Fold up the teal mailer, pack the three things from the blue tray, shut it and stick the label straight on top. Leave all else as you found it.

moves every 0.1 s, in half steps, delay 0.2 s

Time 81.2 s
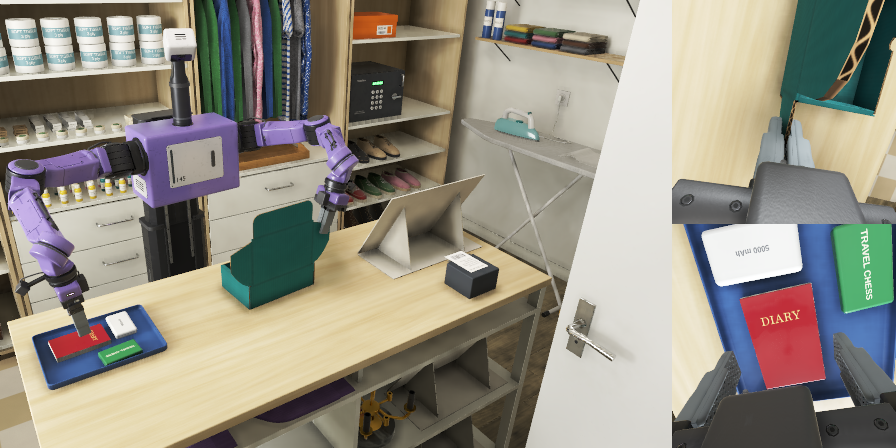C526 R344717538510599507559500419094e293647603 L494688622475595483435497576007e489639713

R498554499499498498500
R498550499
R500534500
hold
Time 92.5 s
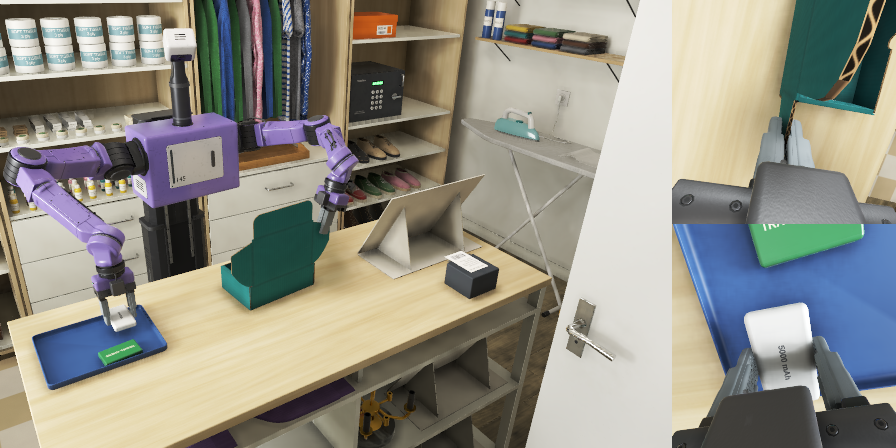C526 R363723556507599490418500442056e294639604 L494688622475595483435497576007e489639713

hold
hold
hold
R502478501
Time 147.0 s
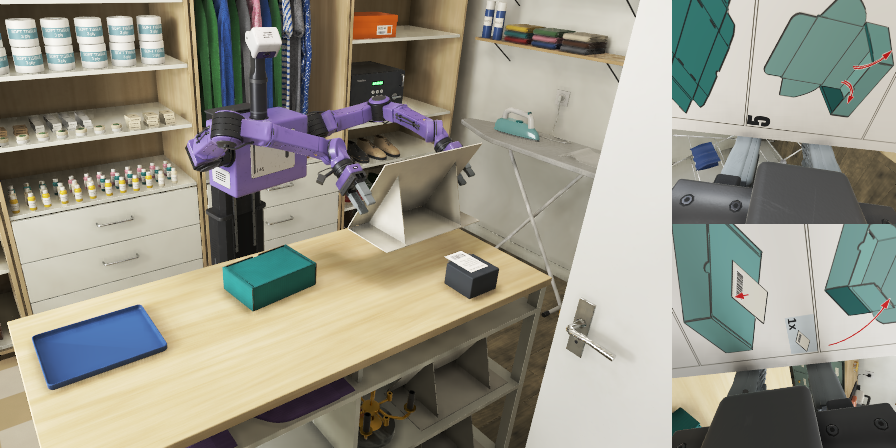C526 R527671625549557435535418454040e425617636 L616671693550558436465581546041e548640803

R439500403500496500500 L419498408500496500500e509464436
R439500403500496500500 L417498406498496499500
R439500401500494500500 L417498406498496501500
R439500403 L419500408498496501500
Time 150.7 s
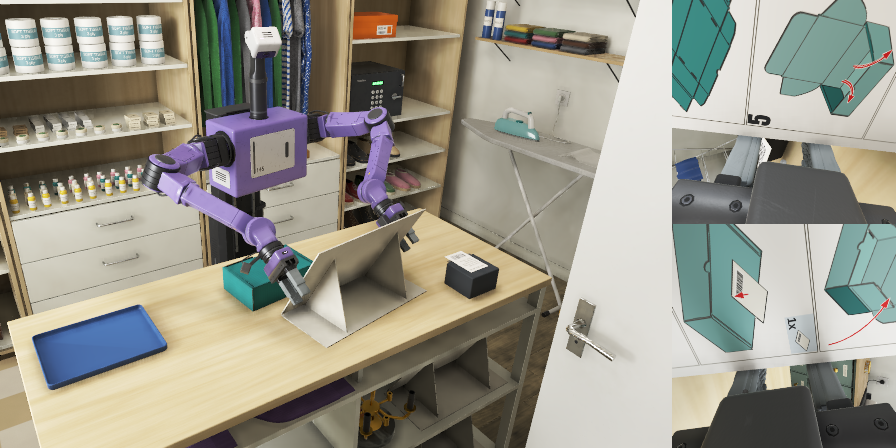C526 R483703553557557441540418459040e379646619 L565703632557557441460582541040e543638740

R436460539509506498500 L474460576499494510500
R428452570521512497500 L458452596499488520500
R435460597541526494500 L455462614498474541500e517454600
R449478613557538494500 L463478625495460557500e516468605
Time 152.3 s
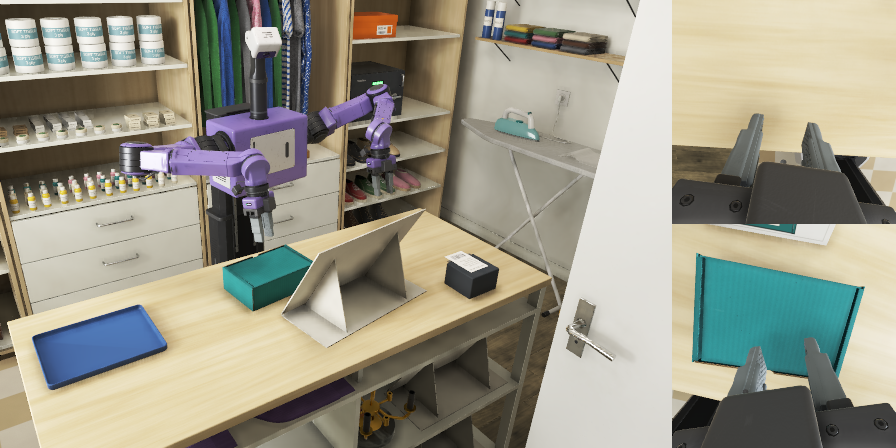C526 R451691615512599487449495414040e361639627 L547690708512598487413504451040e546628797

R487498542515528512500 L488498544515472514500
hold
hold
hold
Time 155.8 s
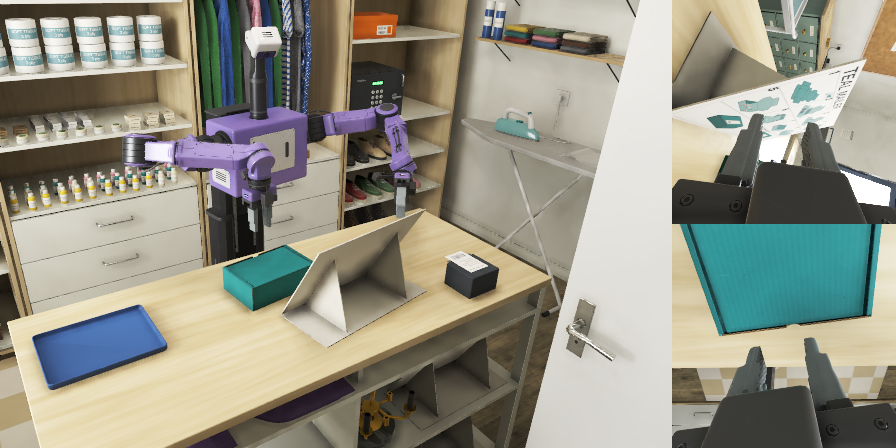C526 R448689627500600500428500430040e364633628 L558681648493532406492405469040e554644781

L605538503487446503500
L590538511491452502500
L571536515495460503500e502520486
L552530514498468501500
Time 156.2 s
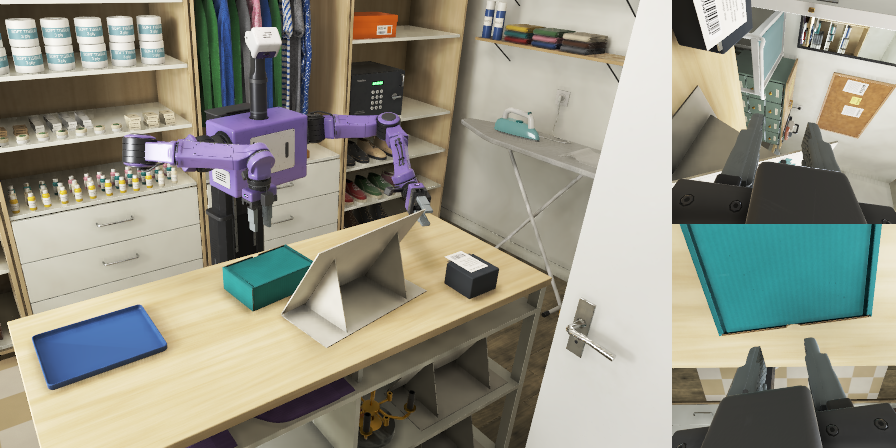C526 R448690627500600500428500430040e364633628 L578686644526519405503402481040e555652776

L536522512498478501500
L519514507
L507508504500494500500
hold
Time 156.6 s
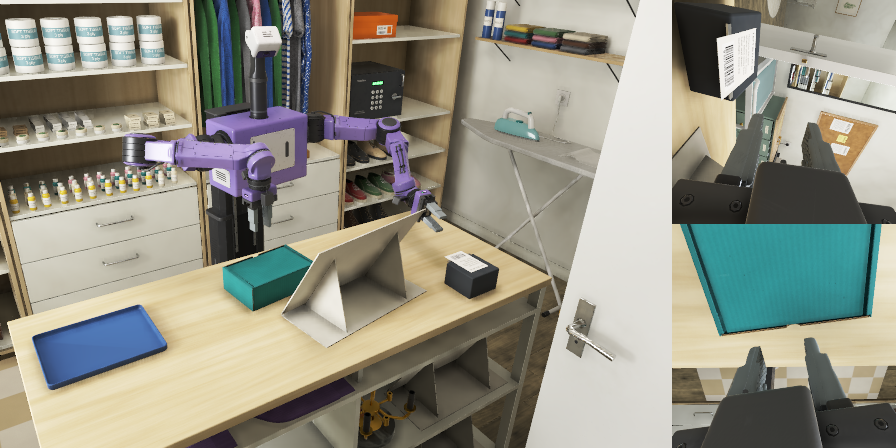C526 R448689627500600500429500430040e364632628 L589691646545518412508402484040e555655774

hold
hold
hold
hold
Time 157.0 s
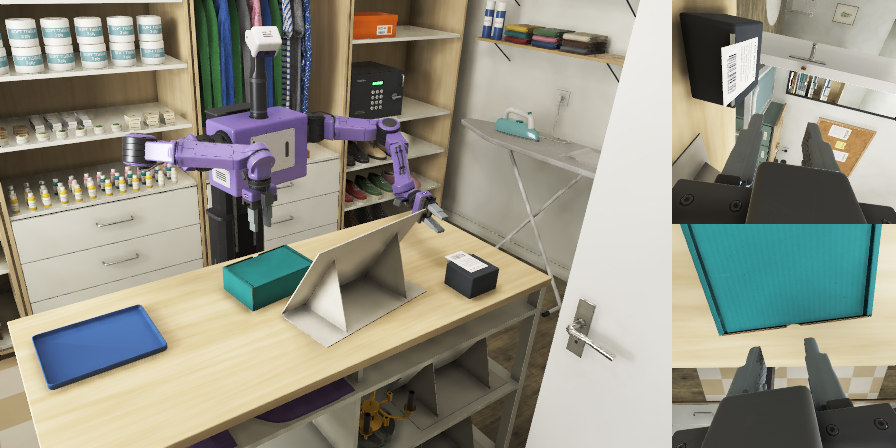C526 R448689627500600500428500430040e364632628 L590691647547518413508402484040e555656773

hold
L498502499
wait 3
L507522498500500500497
L515544498
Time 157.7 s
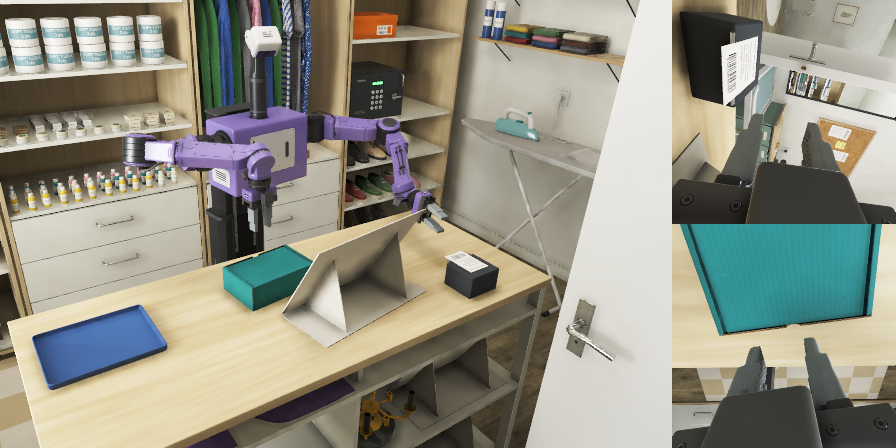C526 R448689627500600500428500430040e364632628 L590691647547518413508402484040e555655773

L524572496
L530586496
L534590490498502499500
L534580482
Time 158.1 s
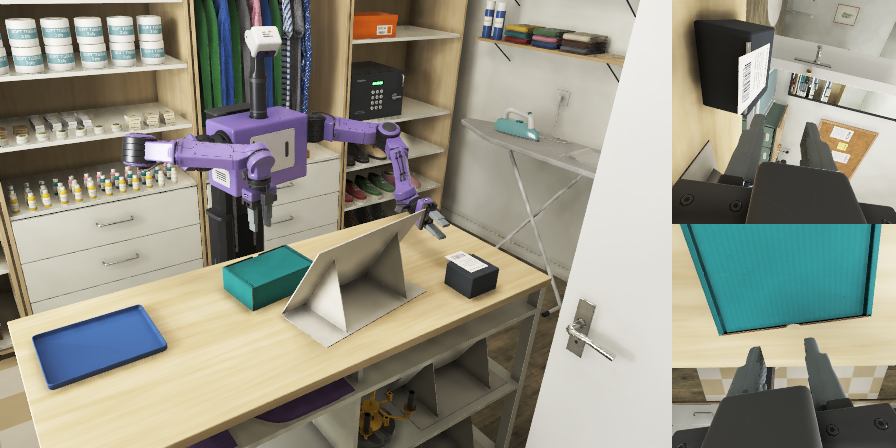C526 R448689627500600500428500430040e364632628 L592699646547518413508402484037e555659772

L532558471
L529536462
L526518457
L523510459
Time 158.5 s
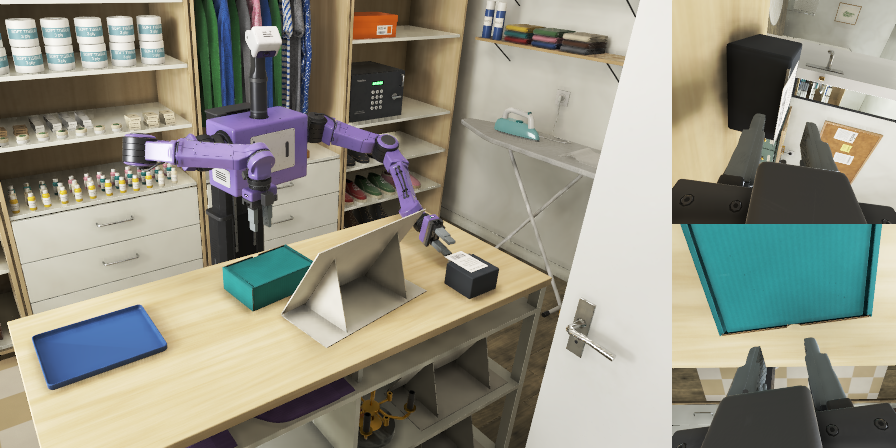C526 R448689627500600500428500430040e364632628 L598712642546517413508401485037e552670766

L516502471
L510498486
hold
hold
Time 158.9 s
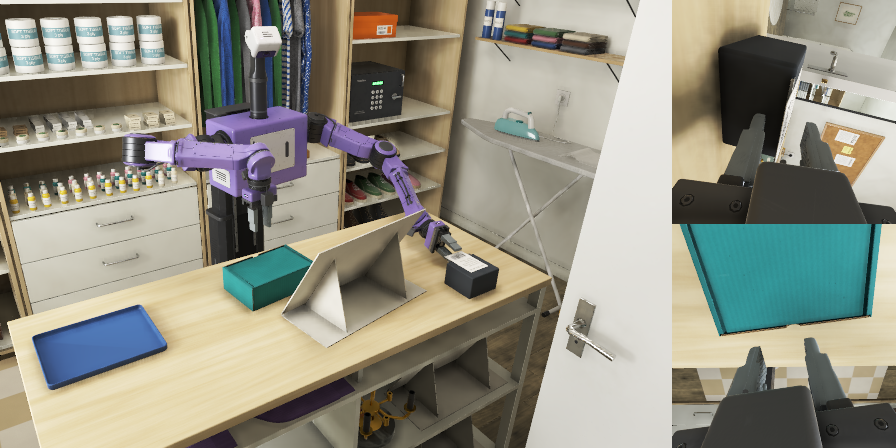C526 R448690627500600500428500430040e364632628 L602713636546517413508401485037e550674758

hold
L501502498500500500497
hold
L501502498500500500497
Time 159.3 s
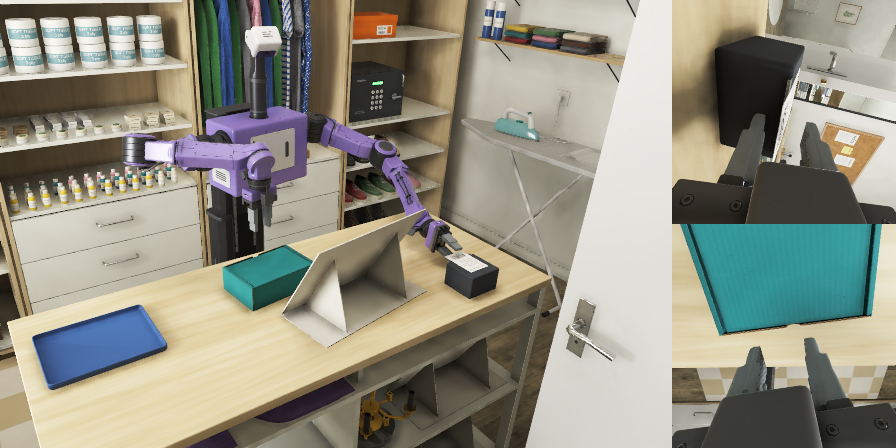C526 R448689627500600500429500430040e364632628 L602713636546517413508401485037e550674757

hold
L502502501500500500497
hold
L500502500500500500497
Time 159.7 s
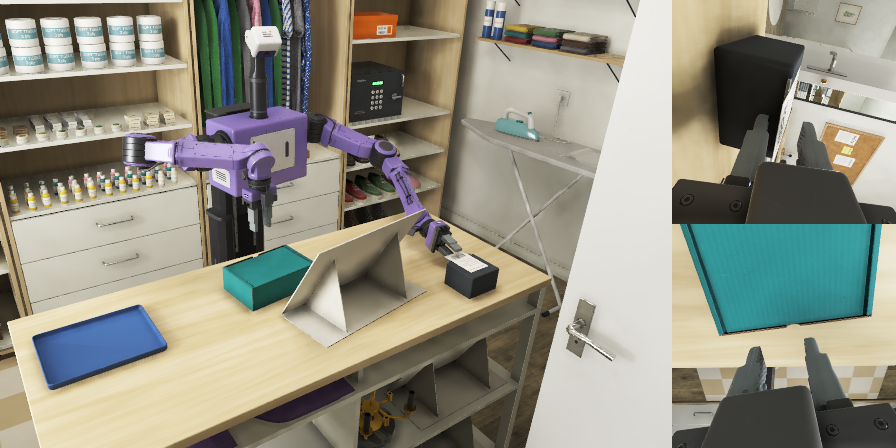C526 R448689627500600500428500430040e364632628 L602713636546517413508401485028e550674757

L500502500
L500502500500500500497
hold
L502502501500500500497
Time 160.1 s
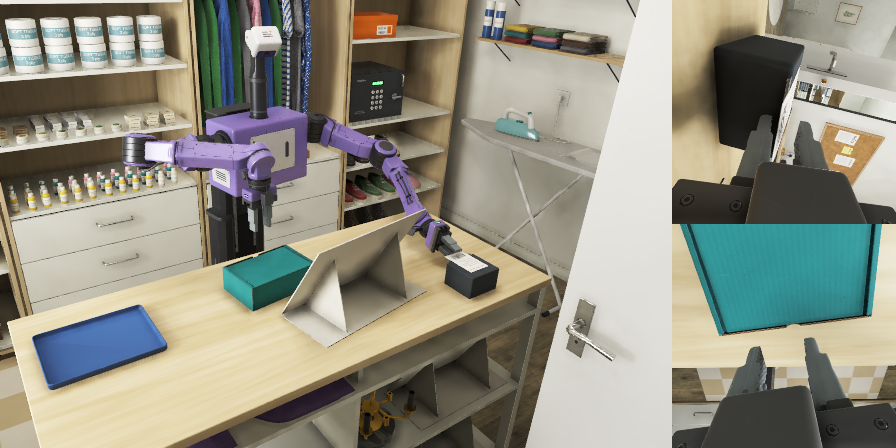C526 R448689627500600500428500430040e364632628 L602712636546517413508402485022e550673757

hold
L502502501500500500497
hold
L500504500500500500497
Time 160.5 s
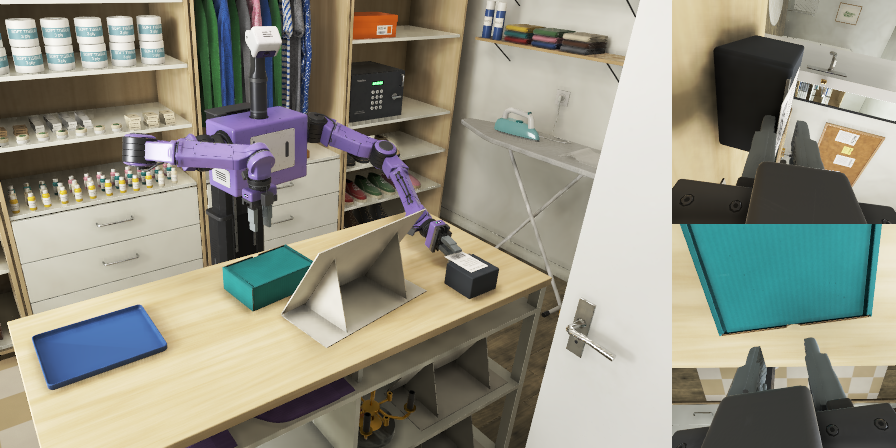C526 R448689627500600500428500430040e364632628 L602712636546517413508402485016e550673757

hold
L500504500500500500497
hold
L501502498500500500497
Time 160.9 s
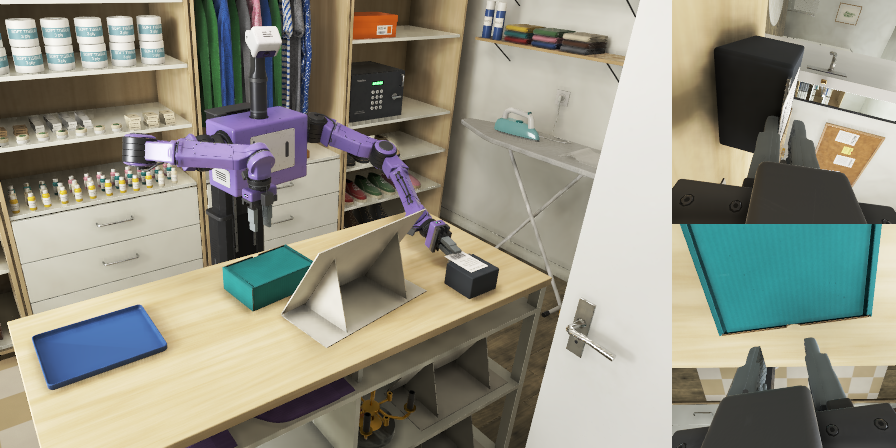C526 R448689627500600500428500430040e364632628 L602712636546517413508402485010e550673757

hold
L500502500500500500497
hold
hold
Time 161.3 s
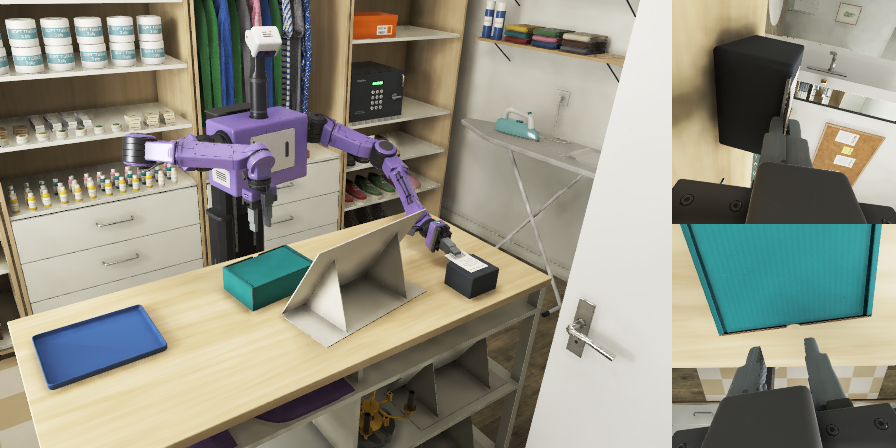C526 R448689627500600500428500430040e364632628 L602712636546517413508402485000e550673757

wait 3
L502500501
L502488501
L502470501
L502452501
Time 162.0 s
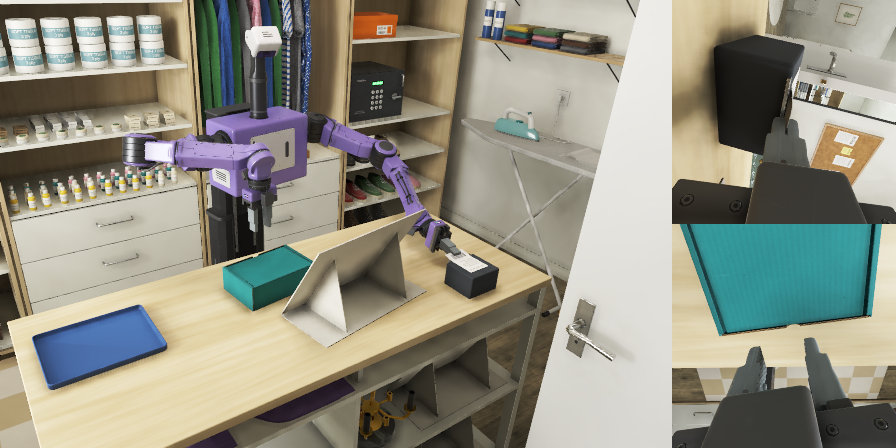C526 R448689627500600500428500430040e364632628 L602712636546517413509402485000e550673757

L499442502
L501440502
L500444500
L502462499
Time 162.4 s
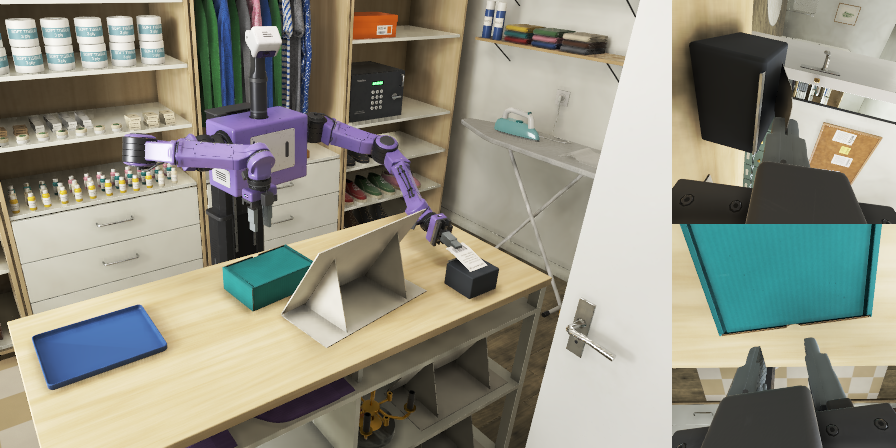C526 R448689627500600500428500430040e364632628 L602705636546517413508402485000e551668758

hold
L502496501
hold
hold
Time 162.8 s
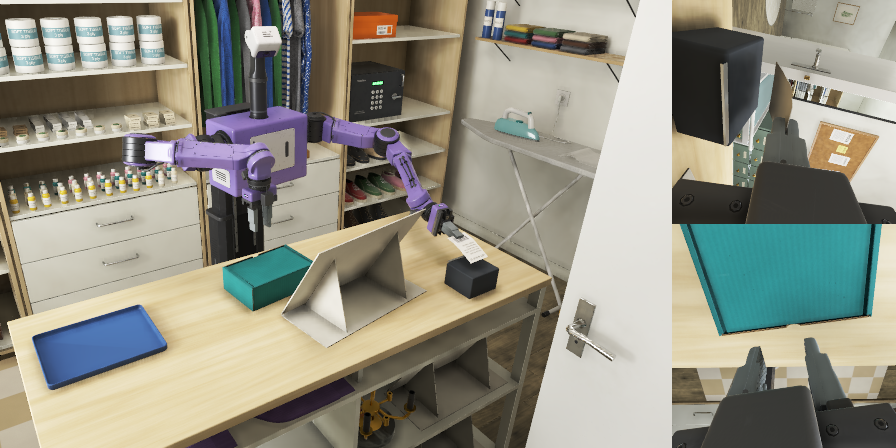C526 R448689627500600500429500430040e364632628 L602697636546517413508402485000e553661759

R510500494500486500497 L489494518e506486522
R520498487502472501500e520498493 L477486541e510476550
R535496476502450499500e536494489 L460472574e514460587
R546494469505434497497 L449464600
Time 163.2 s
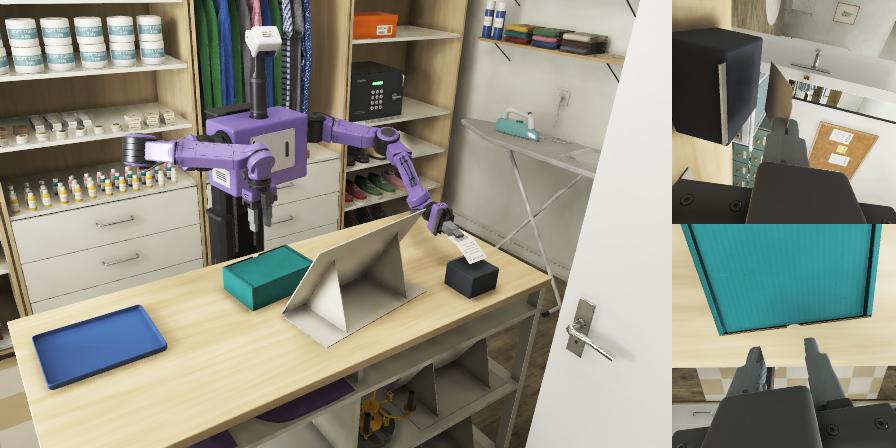C526 R448689627500600500430500429040e364632628 L602697637546517413508402485000e553661760

R556492461505422495500 L440454617
R558492460506418493497 L432452623
R561490456504414493500 L423452620501498502500
R561490456504414491497e558502484 L413454611503496503500
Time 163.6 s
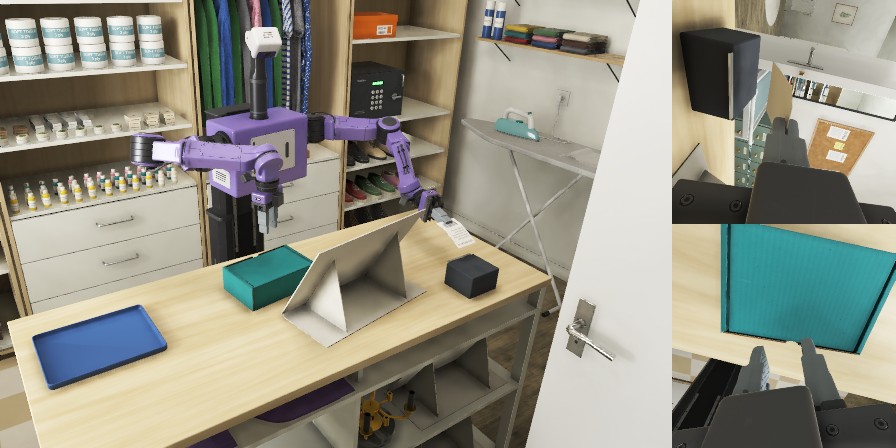C526 R455688622500600503459503409034e371631625 L594690652546517413508401485000e555654778

R561492456504414491500e560508485 L394460588504490507500
R561492456504414491497e559512487 L379468559508484510500
R561492456503414488500e563514488 L367480519510478511500
R560492454503414488497 L363492487511472511500
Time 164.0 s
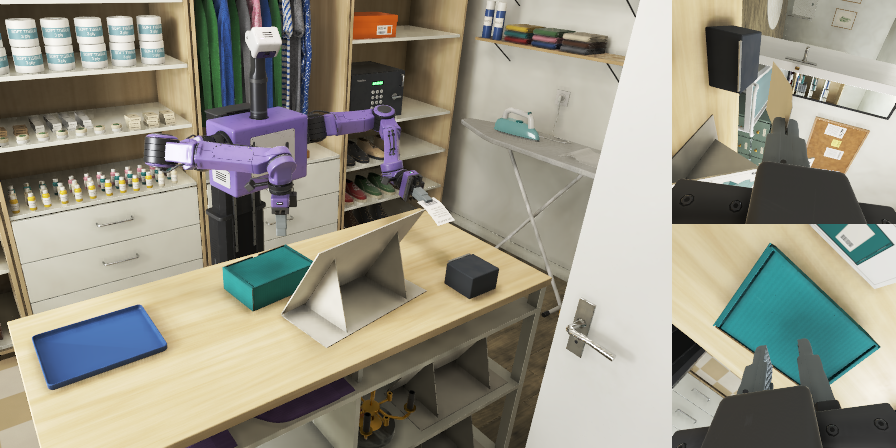C526 R466686615502600507510507401028e382631622 L579681672549519415510402484000e551649799

R560494454504414486500 L366504458511468511500
R560494454502414486497 L370510443511466511500e505424309
R559492458502416486500 L373510433510464509500e480428286
R556492461502422486497 L373510433508464508500
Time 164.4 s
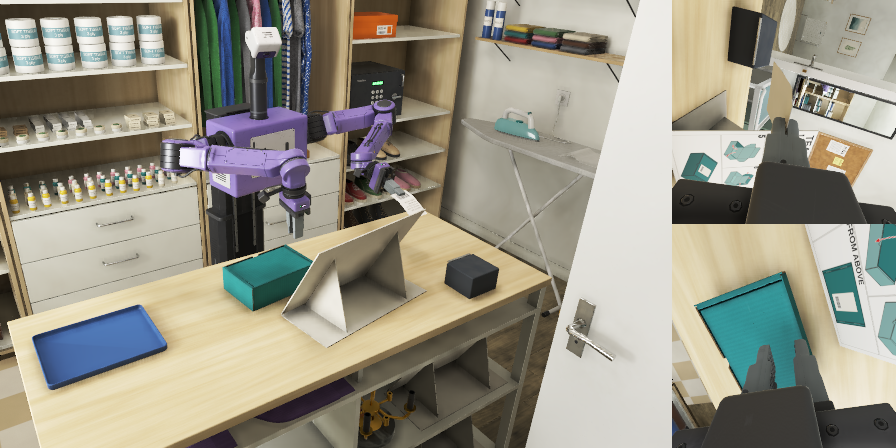C526 R477684607503599512559508420022e393634620 L556678672559527424520404481000e552641789

R546494467501434488500 L373508433505464505500
R534496474501450490497 L373508433503464503500
R521498485498472493500 L375506434502464501500
R508500494499488496497 L378506439500466500500
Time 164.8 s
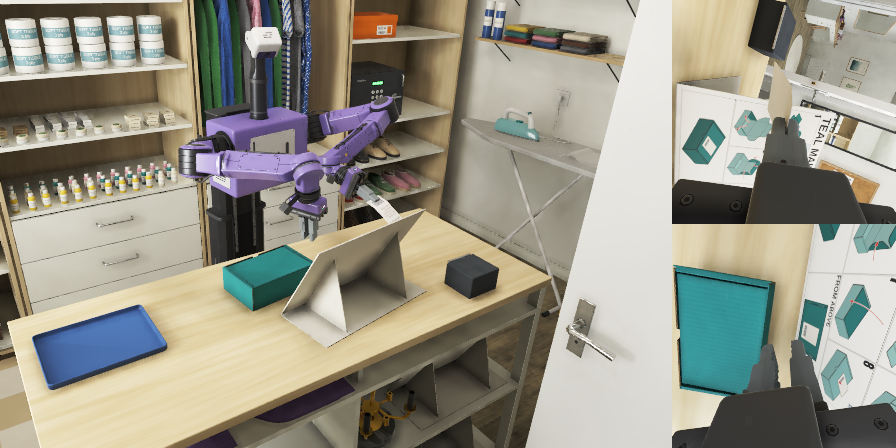C526 R487682600504599516590503457016e406637620 L535680661572534440529406482000e546630752

L397504450500472500500
R500500500498500499497 L421504463500480500500
L456504478500488500500
R501502502498500499497 L482504491
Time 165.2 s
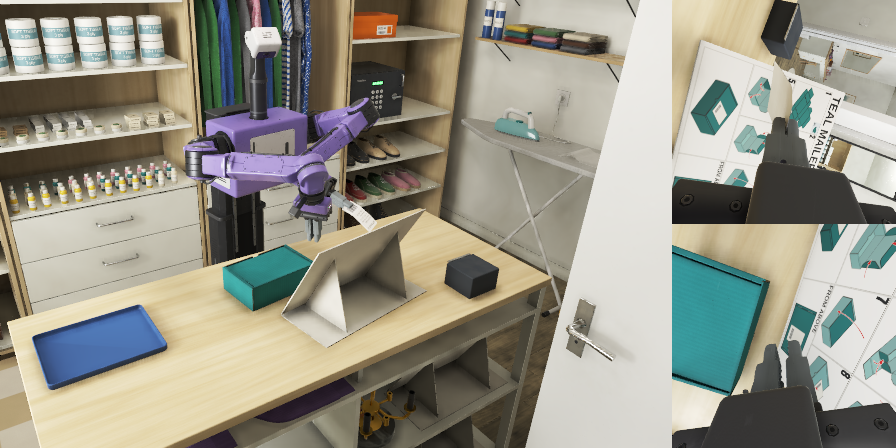C526 R489682598505598516595500469010e409638621 L514681650583534456532406487000e524626724

R501502502500500500500
hold
hold
B500500499
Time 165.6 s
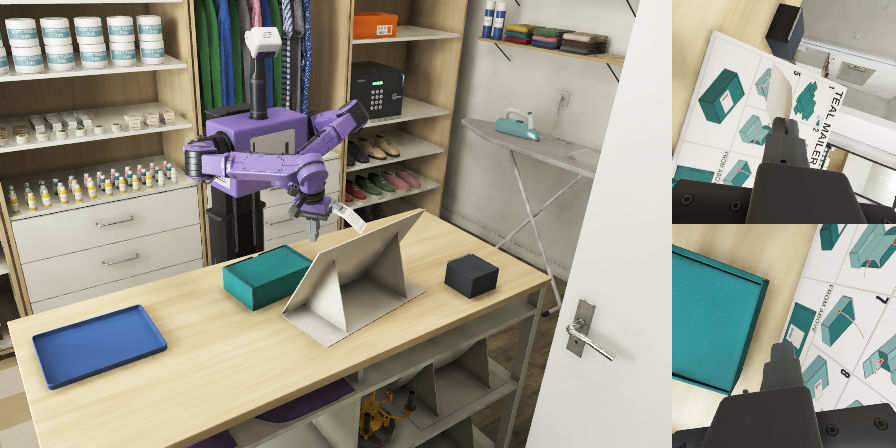C526 R489682598505599515595500469000e408638621 L508681647585534461533406489000e517627719

B499500492
B497500479
R496502499 L496500499 B495500464
B493500450
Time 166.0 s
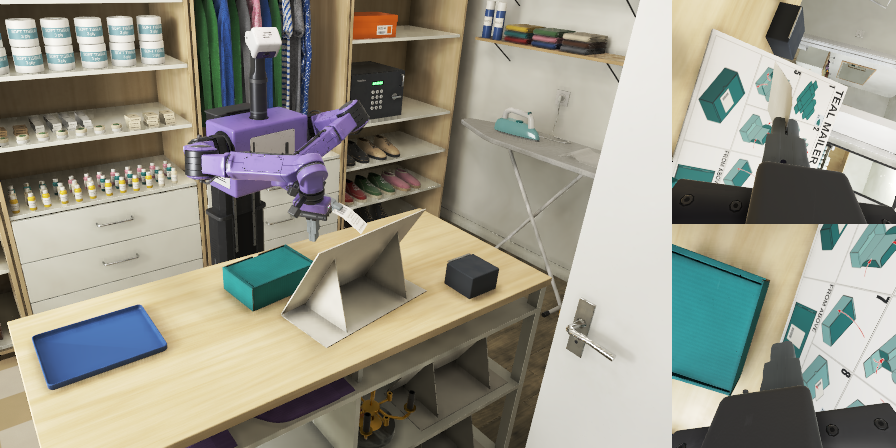C526 R488682598505599516595500468000e408638621 L508681646585535460533406489000e517627719

B491500439
R494502500 L496502499 B489501432
B489501427
B489501426
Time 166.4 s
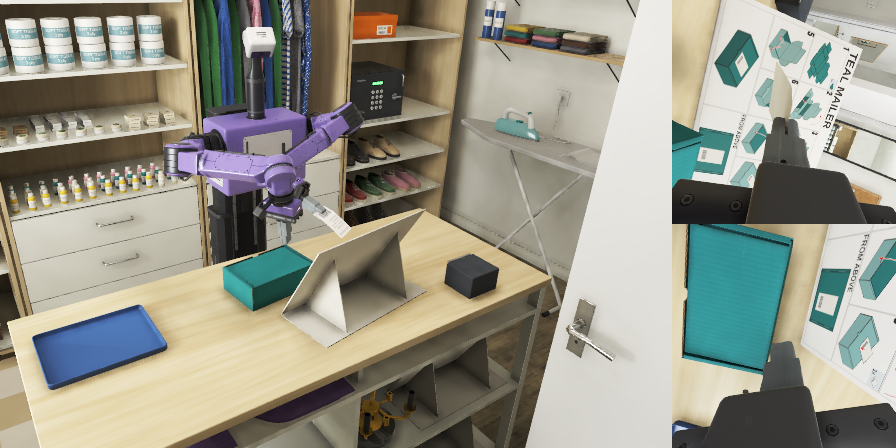C526 R465682593507599515590500455000e389638627 L491681638579535449531406484000e511627709

B489501428
B490501433
B491500441
B493500451
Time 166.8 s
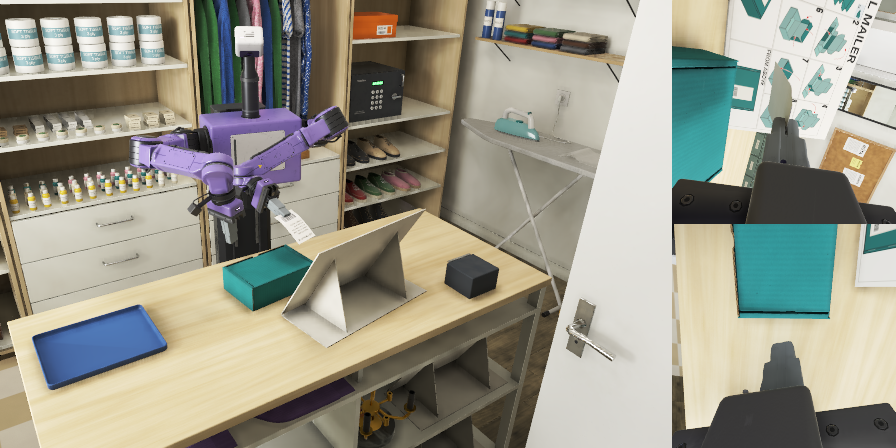C526 R428682592511599513578500437000e361638641 L463681630566534433527406478000e498627695

R504502501 B494500464
R506502500 L504502501 B497500479
hold
R507502498 L506502500
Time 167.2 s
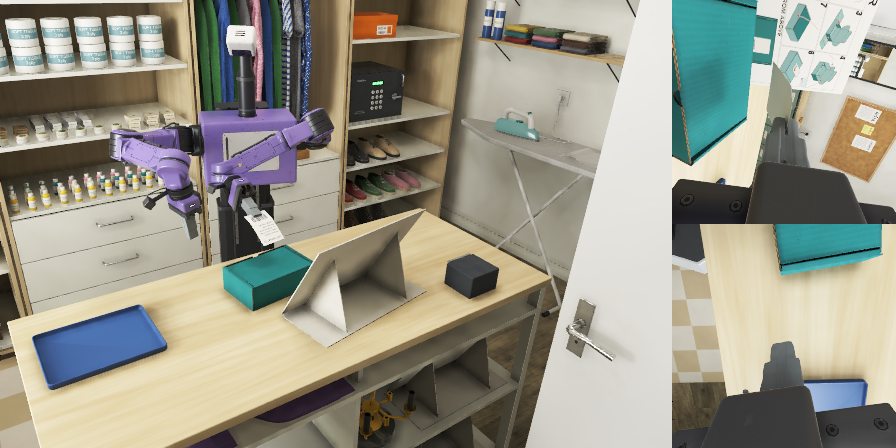C526 R403682596513599511568500426000e344638655 L444681629556534424523406474000e487627687

hold
hold
L499502502498500499500
hold
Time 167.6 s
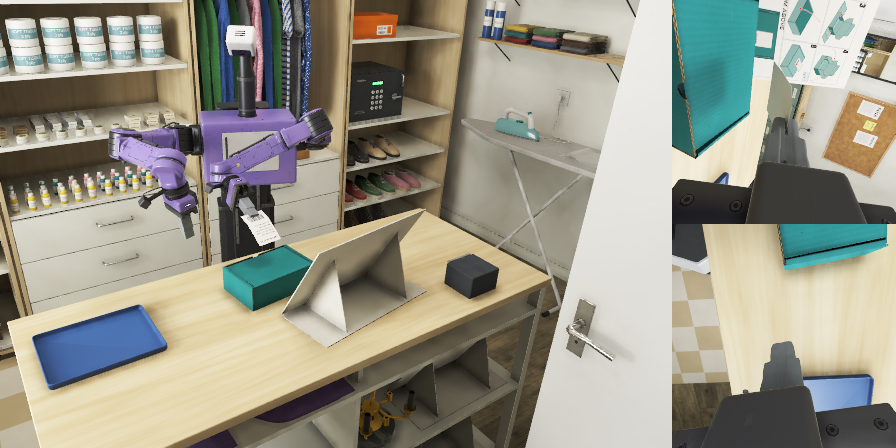C526 R402682596512599511567500426000e343638656 L443681628554535424523406474000e487627687

L500502500
hold
hold
hold
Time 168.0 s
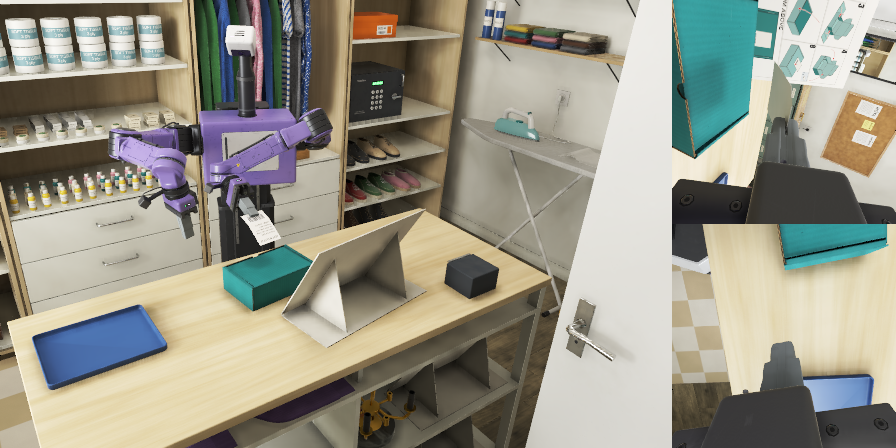C526 R402682596512599511567500426000e344638655 L443681629555534423523406475000e486627687

R520506503 L506520491
R543512503 L515542481
R579520504 L527570470
R606526505 L533586463
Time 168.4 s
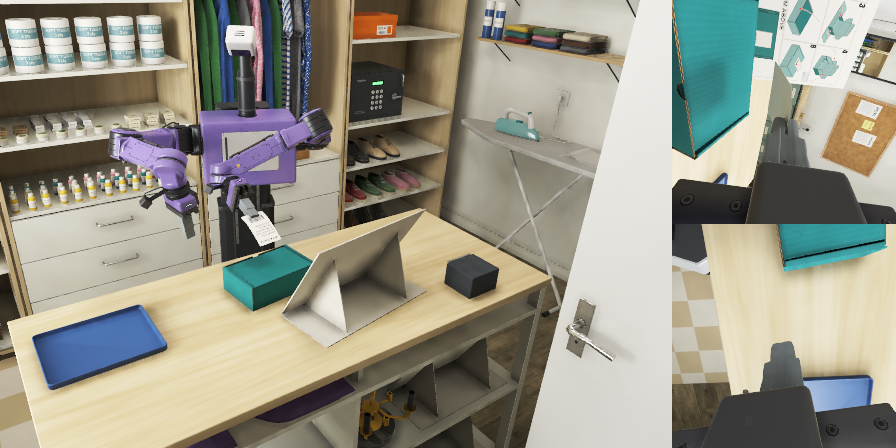C526 R403682596513599511567500426000e344638655 L443682628555534423523406475000e486627687

R626530508e591508483 L527592468
R631532512 L518584478500502500500
R625532521 L509576488
R613530528 L506568493
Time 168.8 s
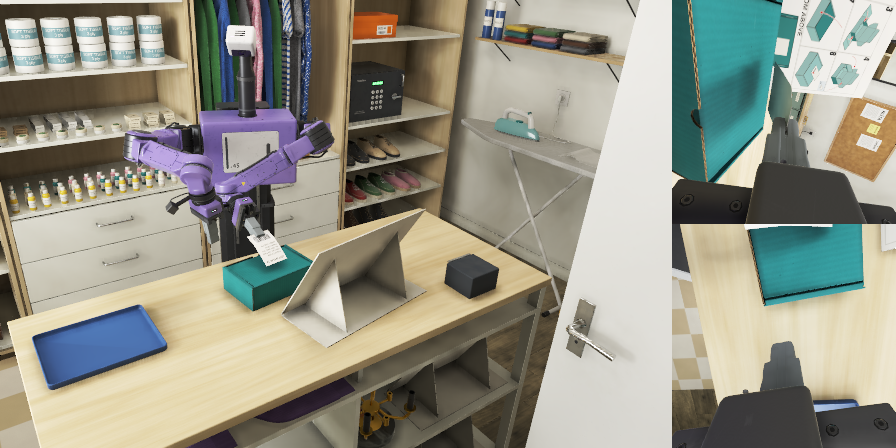C526 R422686597512599511567500426000e356638653 L448696622555534424523406475000e488636684

R597530538 L503556497
R586530543e545506504 L500542500
R576528549e534506503 L500526500
R572528550e534506503
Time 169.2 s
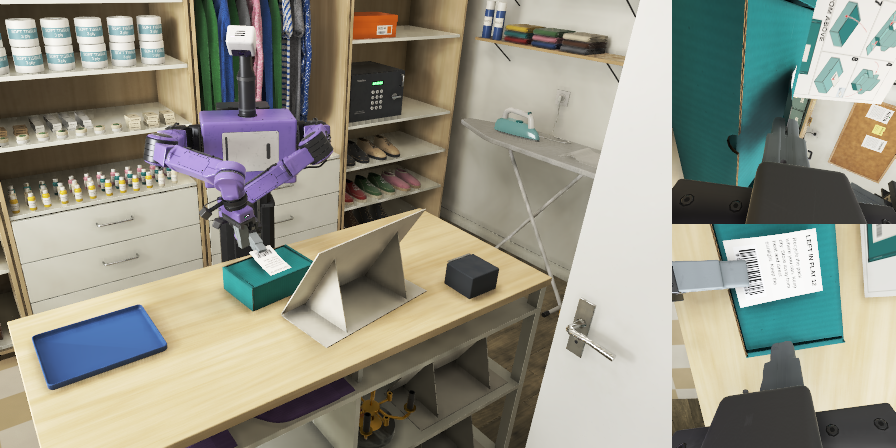C526 R441691602512599511567500426000e371640652 L449707621554534423523406475000e487644682

R562524547e530502504
R554522539
R533514523
hold
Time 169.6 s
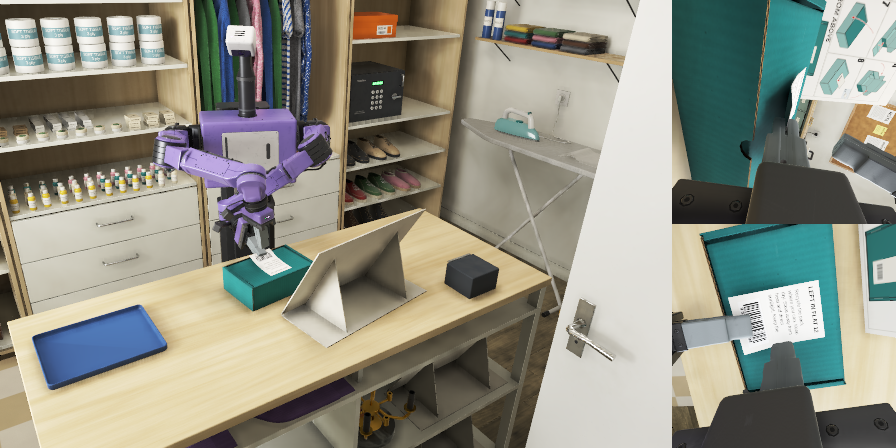C526 R453696610512599511567500426000e377642652 L449710621554534423523406475000e487646682

hold
L500502500
hold
R502504501
R501518502
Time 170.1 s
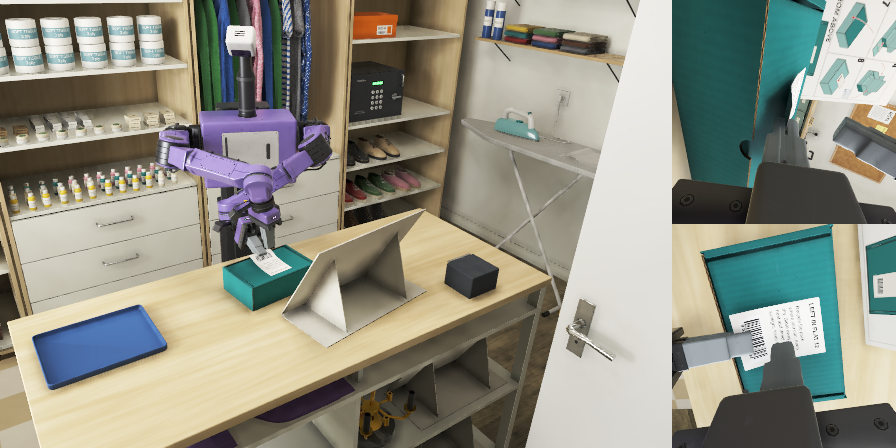C526 R456697612512599511567500426000e379642653 L449710621554534423523406475000e487646682

R501534502
R502550501
R502558501
R502560501501502498500
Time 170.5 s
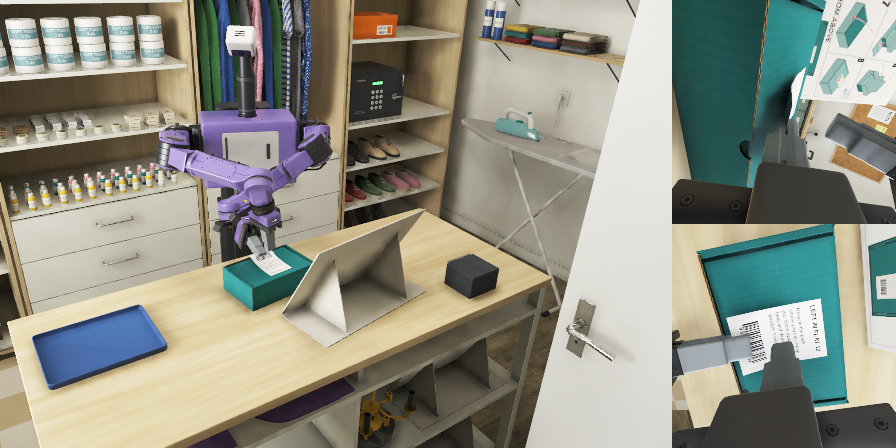C526 R456700613512599511567500426000e379643652 L449710621554534423523406475000e487646682

R502554501
R500544500
R502530501500500500500
R502518501 L500498500
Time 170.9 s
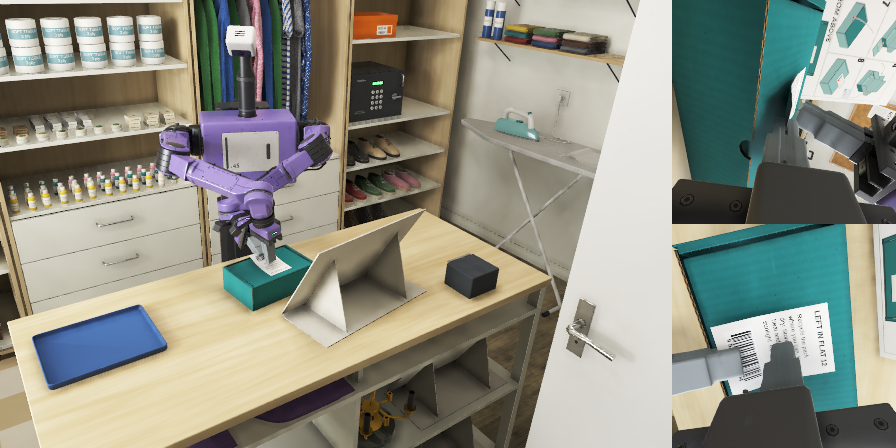C526 R457710613513599511566500425000e380647652 L449710621554534423523406475000e487646682

L500494500500500500513
L500492500
hold
hold
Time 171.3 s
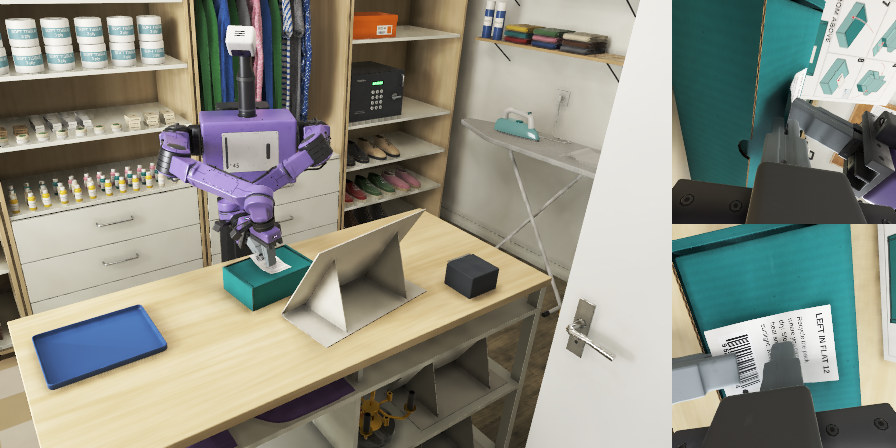C526 R457712613513599511566500425000e380648652 L449709621554534423523406474013e487646682

L498502501
L488502513
L478498527
L481490540505500503500
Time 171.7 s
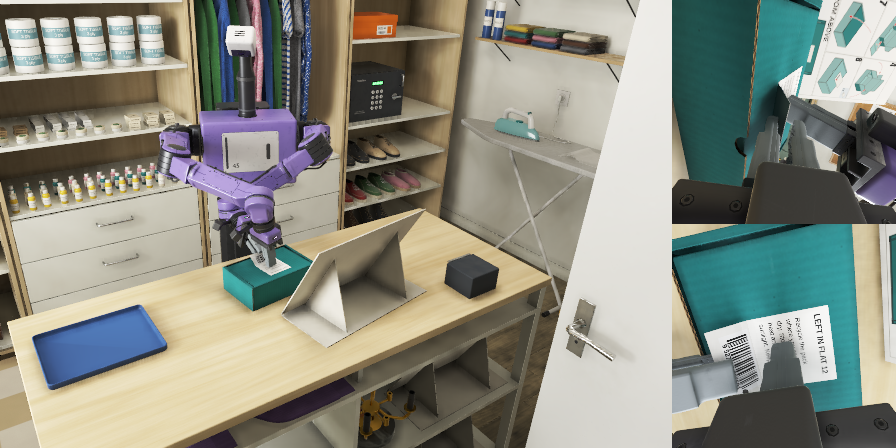C526 R457713613513599511566500425000e380649652 L449708621554534423523406474013e487645682

L496478545510500509500
L531460546520500518500
R500500500 L564444546528500526537
R500488500e496496499 L591432547534500530500e667462548
